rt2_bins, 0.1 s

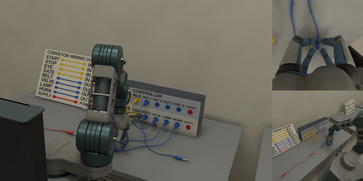R 389 -95 844, 0 0 -100, -98 22 0, 33, tips 0 -26 158, 27 0 158, 0 26 157, -27 0 157. Base. Camera -749 -604 1625, 86 33 -38, 37 -93 5

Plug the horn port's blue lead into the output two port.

0 129 127 122 128 128 128 202 128 128 128 128 128 128 128 128 128 128 128 128 128 128 128
